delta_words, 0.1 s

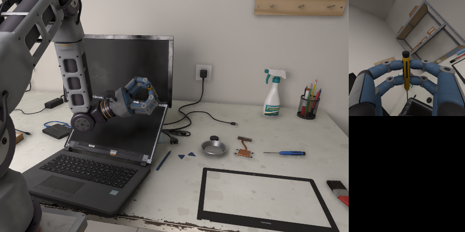R -59 257 776, 93 -37 8, 30 61 -74, 9, tips 18 -13 128, 18 12 129, -18 11 129, -18 -12 130. Base. Camera 499, 0 41 91, 100 -1 0

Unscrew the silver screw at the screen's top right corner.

R right 0 tipaway 0 close 9t500507495i500491497m500490496r500514491
